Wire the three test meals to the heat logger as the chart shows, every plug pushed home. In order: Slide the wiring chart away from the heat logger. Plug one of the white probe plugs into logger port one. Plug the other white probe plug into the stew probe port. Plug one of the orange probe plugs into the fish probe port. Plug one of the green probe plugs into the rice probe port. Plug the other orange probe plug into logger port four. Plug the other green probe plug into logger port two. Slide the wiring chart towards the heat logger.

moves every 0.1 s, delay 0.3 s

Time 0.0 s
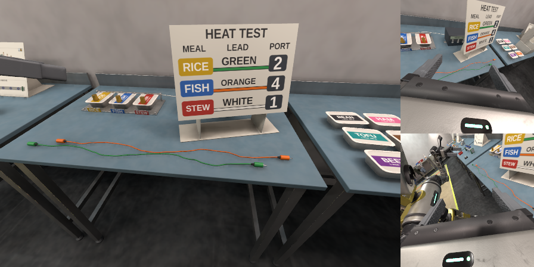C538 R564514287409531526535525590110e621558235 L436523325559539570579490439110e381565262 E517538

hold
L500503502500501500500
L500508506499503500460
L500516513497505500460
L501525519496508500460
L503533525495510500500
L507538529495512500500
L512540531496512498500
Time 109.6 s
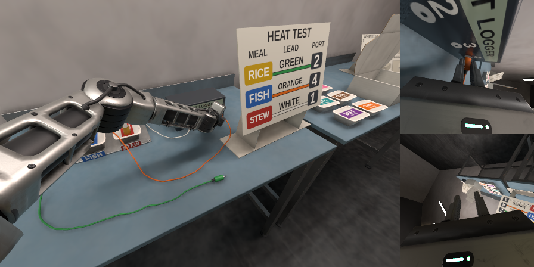C538 R628522214562542566429565525032e582566155 L521595409532539586545414523014e454539323 E517538

L493500512
L493500513
L493500513
L492500514
hold
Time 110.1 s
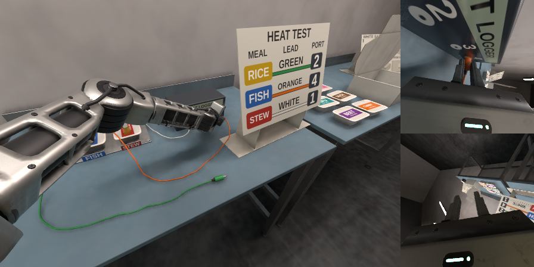C538 R628522214562542566429565525032e582566155 L521595410533540586545414523014e454539323 E517538

L492500513
L496500507
L499500501
L500500498
L500500498
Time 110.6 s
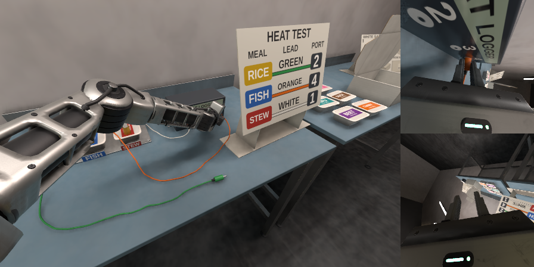C538 R628522214562542566429565525032e582566155 L521595410534540585545414523014e453539323 E517538

hold
hold
L500500500
L499500501500500500518
hold
L499500501
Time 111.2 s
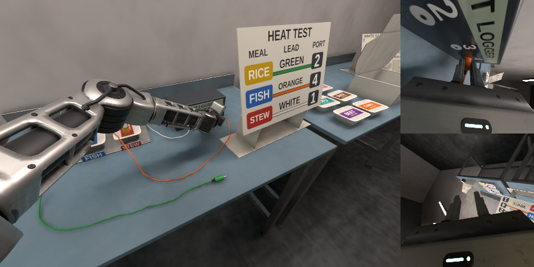C538 R628522214562542566429566525032e582566155 L521595409531539587545413523014e454539323 E517538

hold
hold
L499499496
L498496491
L494492486
L491491482500500501512
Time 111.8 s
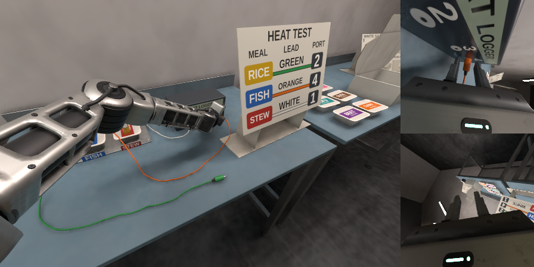C538 R628522214562542566429566525032e582566155 L521595409531539587545413523032e454539323 E517538

Re501500500 L488489477500500504500e481480500
L486487470500500507508e480477499
L487485463500500511500e481478498
L488486458499500514500e481483497
L490485455498501516500e486480496
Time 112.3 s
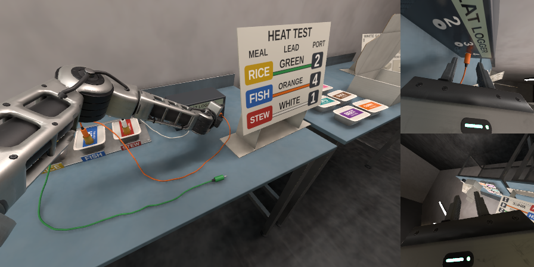C538 R628522214562542566429566525032e582566155 L516590399530540587548415522048e446533323 E517538

L491484453497501518500
L493483455497503518500
L496484458495505517500
L498485463494507516500
L501486468494509515500
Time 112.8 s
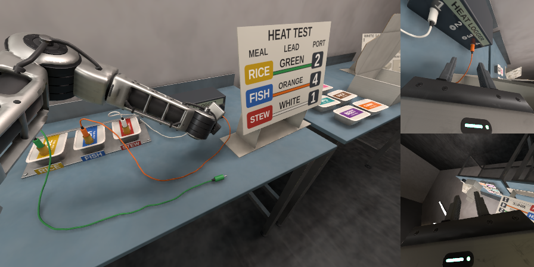C538 R628521214562542566429566525032e582565155 L510581376519549585570432523048e437521321 E517538

L503488474493510514500
L504491478493512513500e501478492
L505493481494513512500
L505496482495513511500
L504498483495514510500
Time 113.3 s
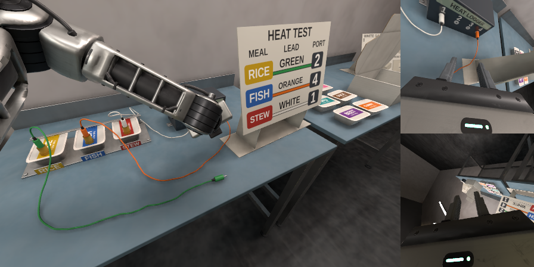C538 R628521214562542566429566525032e582565155 L510573358516562576588456517048e437507318 E517538

L503500484495515510500
L502503485496515509500
L502505484498516508500
L501507483499516508500
L500509482499516507500
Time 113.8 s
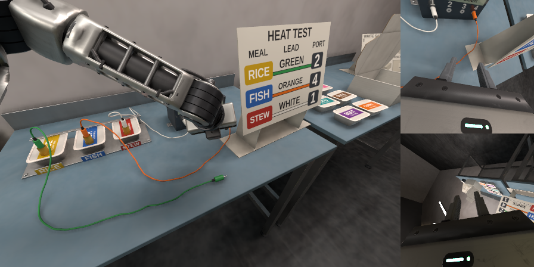C538 R628522214562542566429566525032e582566155 L512572349522573565597476495048e436500314 E517538

L499512481499517506500
L499513481500517506500
L498515481501517505500
L498516480502518504500
L497517480503518503500e486518505
